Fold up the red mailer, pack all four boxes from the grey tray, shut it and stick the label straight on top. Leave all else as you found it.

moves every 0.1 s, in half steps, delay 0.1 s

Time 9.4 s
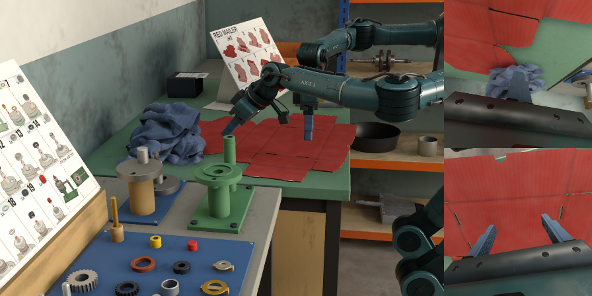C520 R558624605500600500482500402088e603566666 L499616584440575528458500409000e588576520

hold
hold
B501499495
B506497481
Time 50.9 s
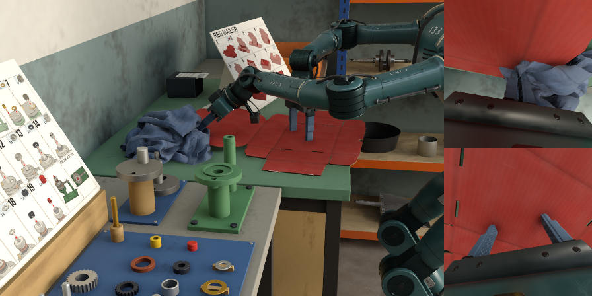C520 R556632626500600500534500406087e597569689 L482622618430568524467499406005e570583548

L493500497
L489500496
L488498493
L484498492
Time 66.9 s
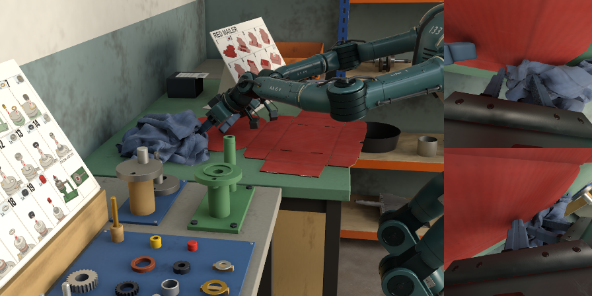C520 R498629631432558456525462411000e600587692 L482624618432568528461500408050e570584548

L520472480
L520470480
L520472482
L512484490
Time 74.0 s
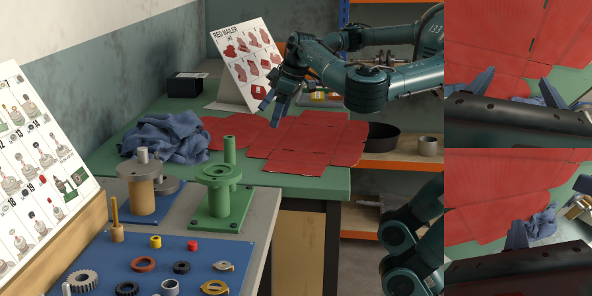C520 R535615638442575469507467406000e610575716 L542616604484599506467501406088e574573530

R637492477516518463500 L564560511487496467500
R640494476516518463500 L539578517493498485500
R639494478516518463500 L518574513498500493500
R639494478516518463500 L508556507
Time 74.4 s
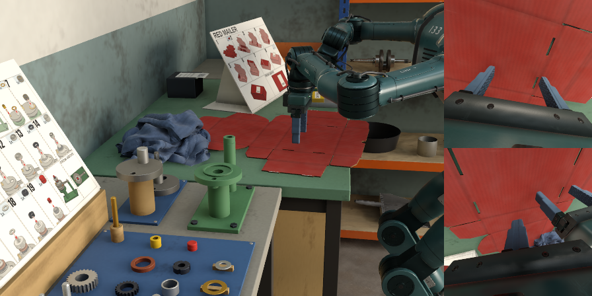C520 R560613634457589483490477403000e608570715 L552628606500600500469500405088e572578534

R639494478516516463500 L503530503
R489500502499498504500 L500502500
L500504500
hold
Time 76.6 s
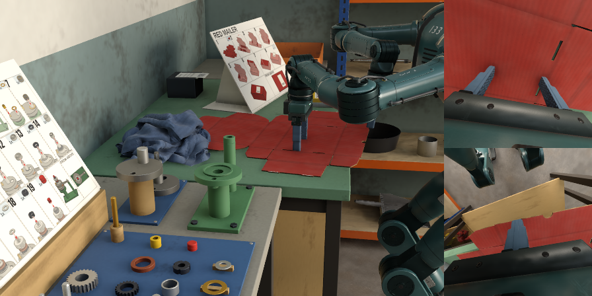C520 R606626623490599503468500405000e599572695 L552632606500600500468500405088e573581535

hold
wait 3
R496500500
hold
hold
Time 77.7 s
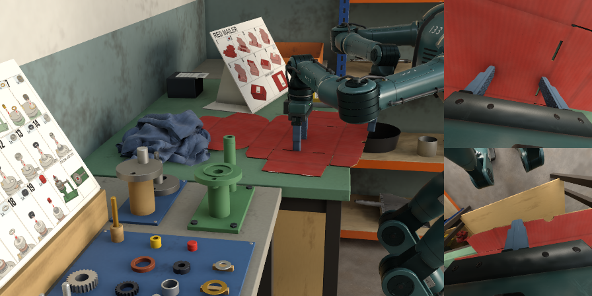C520 R606630622490599504468500405000e599575695 L552632606500600500468500405088e573581535

R504538501501500503500
R495522502500500504500
R486504503500498504500
R485490505500500504500
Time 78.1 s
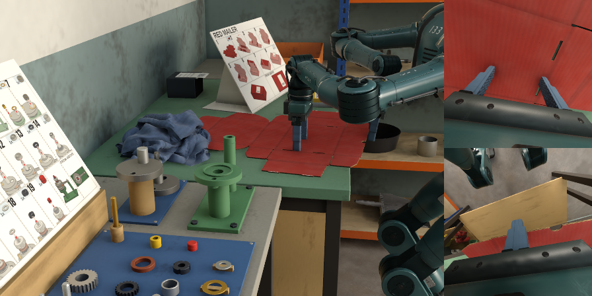C520 R606635623488599504468500405000e599577694 L552632606500600500469500405088e573581535

R488480504502500505500
R486470503503500508500
R484464503505500510500
R479458505504500512500
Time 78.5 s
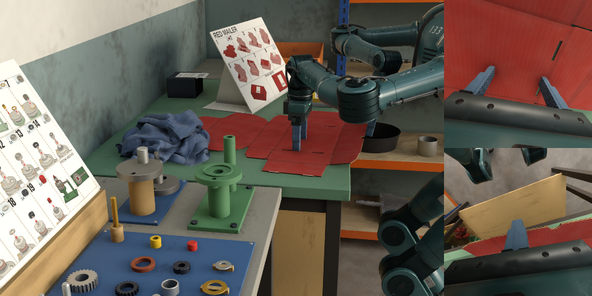C520 R605631624484599506469501405000e599574694 L552632607499600500469500405088e573581535

R472454506503500514500
R462454509
R455458513500502500500
R446466518493502485500
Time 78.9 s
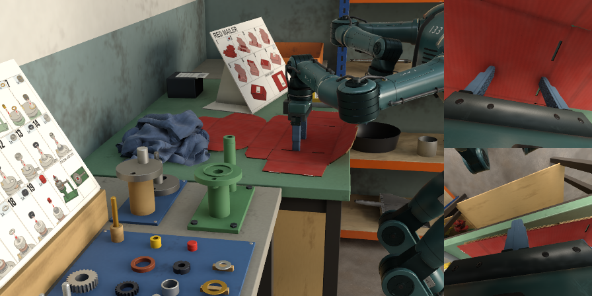C520 R600622625478597508469500405000e598568695 L551632607499600500469500405088e573581535

R438478523490500470500
R432494528490500470500
R431508529491500477500
R434526528496500488500 L503518497
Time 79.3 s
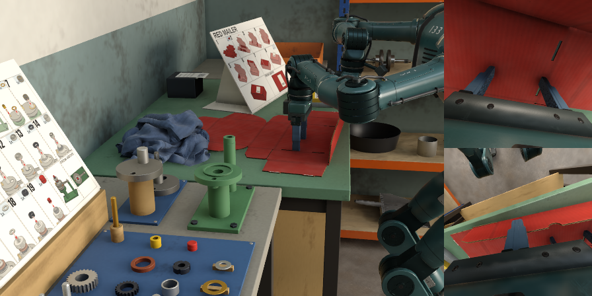C520 R587618630497600501469500405000e601568702 L551632607499600500469500405088e573581535

R440540522500500496500
R451548518
R470542510
R502508501501502503500
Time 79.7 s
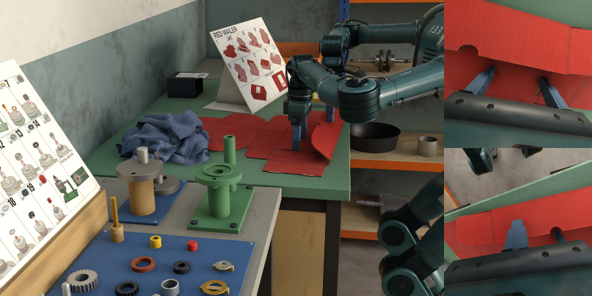C520 R578624633501600500469500405000e602572704 L552632607499600500469500405088e573581535

R538472489
R573458483
R586462481500502500500
R577472489500510500500
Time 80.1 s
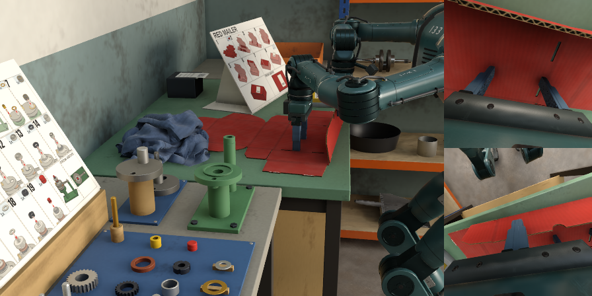C520 R588618631500600500469500405000e602569704 L552632607499600500469500405088e573581535

R559476497501520498540
R529470507501542498540
R505462515498562499540
R493462519498570499540
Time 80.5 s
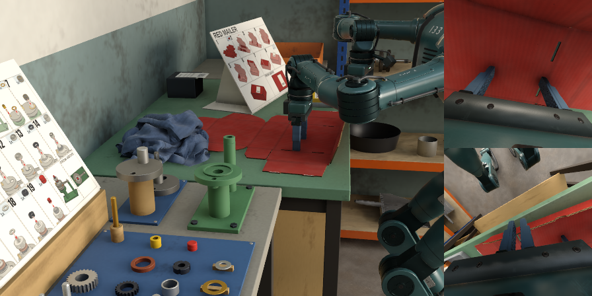C520 R598612631500600500448500415015e602566705 L552632607499600500469500405088e573581535

R489466517501566498537
R492480510501540498500
R497492503500514500500
R498500499
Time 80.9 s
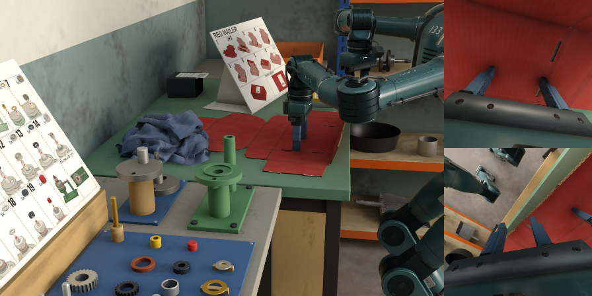C520 R597606634501600500420500440051e604562708 L552632607499600500469500405088e573581535

hold
hold
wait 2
R500502500
hold
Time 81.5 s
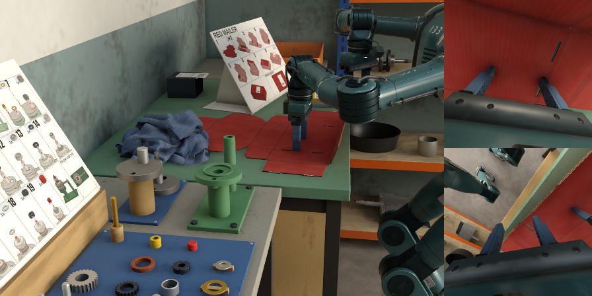C520 R597606634500600500420500440056e604562708 L552632607499600500469500405088e573581535

hold
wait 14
R487504506500536500494
R476506512500574500500
R471508515500590500500
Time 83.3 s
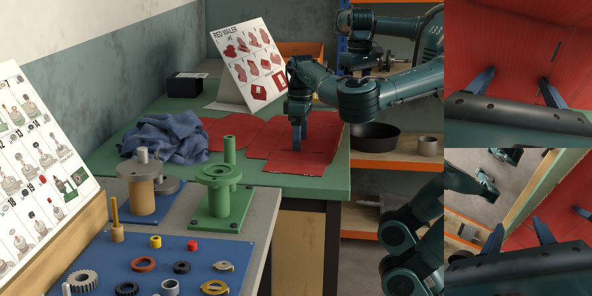C520 R596606634500600500414500449053e604562708 L552632607499600500469500405088e573581535

R474510513500590500500e507494511
R476516512500580500500e507494511
R479524511500568500500
R486546508500542500500
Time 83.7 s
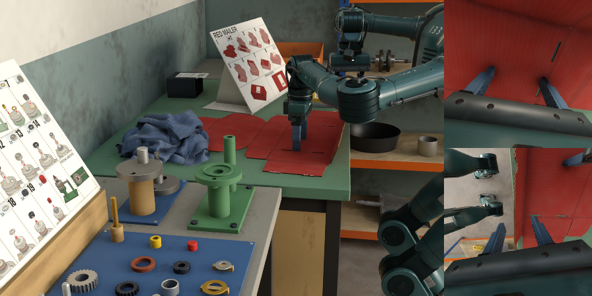C520 R591608637500600500401500511050e606561710 L552632607499600500469500405088e573581535

R492566503
R496572500
R497568501
R495558502
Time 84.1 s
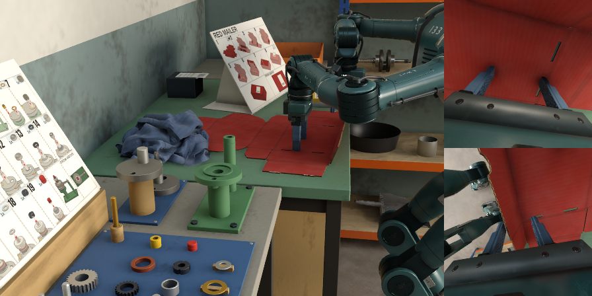C520 R589621638500600500404500529050e606567711 L552632607499600500469500405088e573581535

R493546502500500500460
R496526500500500500460
R498510499500500500460
R497502501500500500461
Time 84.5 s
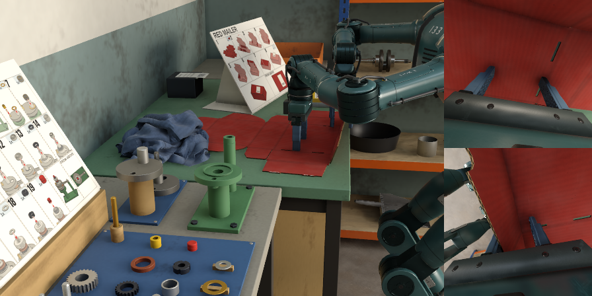C520 R588630638500600500404500529039e606572711 L552632607499600500469500405088e573581535

hold
hold
hold
hold
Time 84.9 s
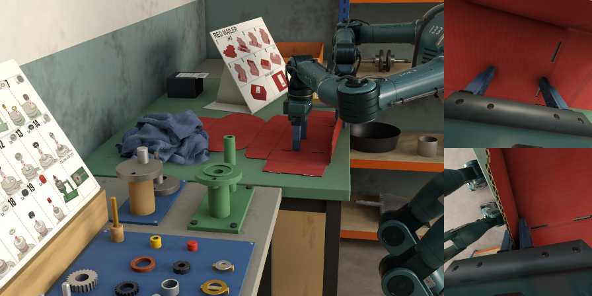C520 R588630638500600500404500529004e606572711 L552632607499600500469500405088e573581535

hold
hold
R500502500
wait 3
R498502499 L503512499
L501480498
L496444499500500500500
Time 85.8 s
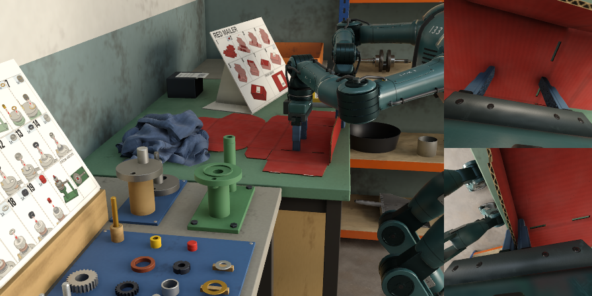C520 R588630639500600500404500529002e606572711 L552632607499600500469500405088e573581535

L473430503502496511500
L448442508505494521484
L419460510507490533500
L399470513510486542500
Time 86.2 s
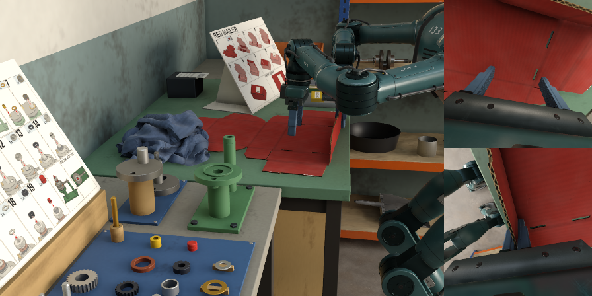C520 R587630638500600500404500529002e606572711 L546620607492600501471499404086e572576535

L393476513508484546500e497488507
L393478511509486544500e496490511
L401486512509488540500e496494509
L407498514507490537500
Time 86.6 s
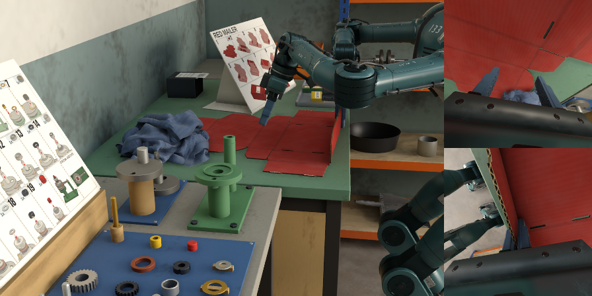C520 R587630638500600500404500529003e606572711 L524614609462592504482497402072e571573537

L409508515506490534500
L413520514506492530500
L419528516505494526500
L421532517505494521500
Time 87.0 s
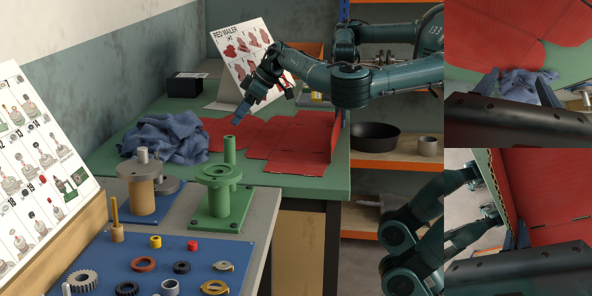C520 R587630638500600500404500529003e606572711 L505615612440580505489498401072e570575542

L423534516505494521500e496518539
L430532514503494520500
L459520508
L486510503502500505500
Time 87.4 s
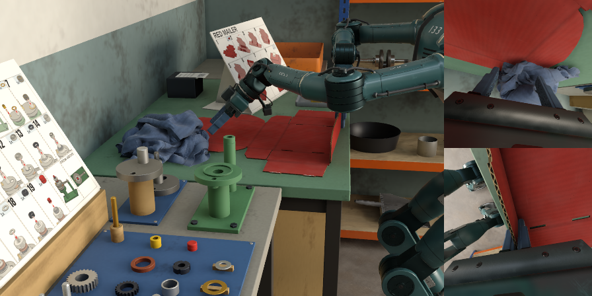C520 R587630638500600500404500529003e606572711 L488621615429570504494499400072e569579550

hold
hold
hold
L491510501
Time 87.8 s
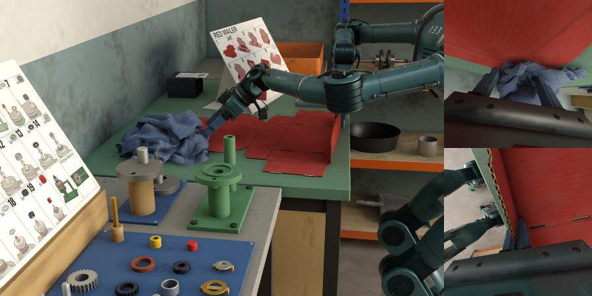C520 R587630638500600500404500529002e606572711 L487622615427568504494500400072e569580551

L480518501
L476522502
L477522500
L478522500
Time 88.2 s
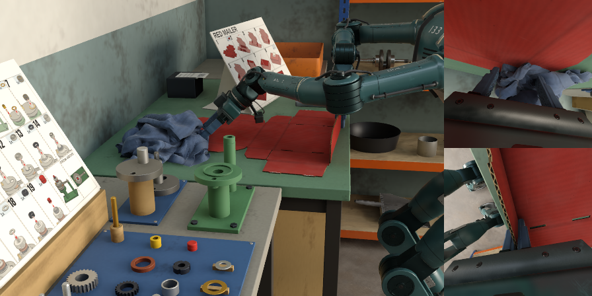C520 R587630638500600500404500529003e606572711 L483625615427568504494500400072e569581554

L478520500
L487512501
hold
hold
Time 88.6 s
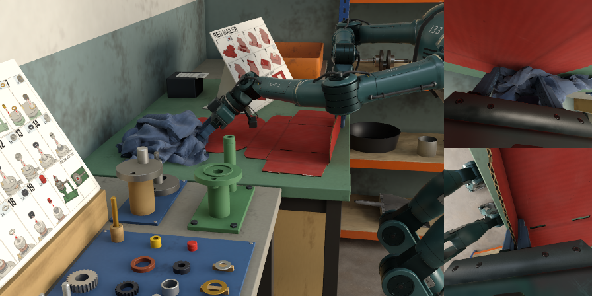C520 R587630638500600500404500529002e606572711 L480628616427568504494499400072e569583557

L498508499501500498460
L498508499501500498460
L500506500503500499460
L500506500502500501490
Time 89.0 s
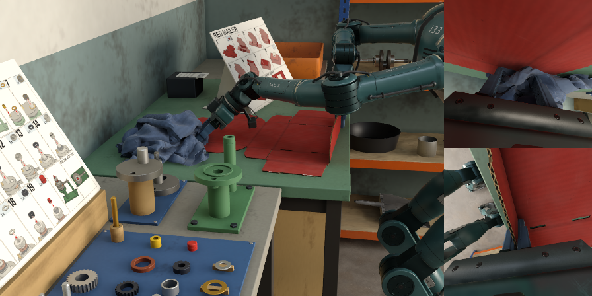C520 R587630638500600500404500529002e606572711 L479628616427568504494499400054e569583558

L500506500500500500490
L500508500501500498490
L500508500501500498490
L500508500501500498490
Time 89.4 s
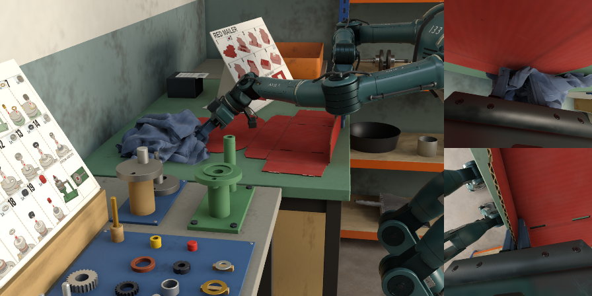C520 R587630638500600500404500529002e606572711 L479628616427568504494500400032e569583557

L500508500501500498490
L500508500501500498490
L500508500501500498490
L500508500501500498492
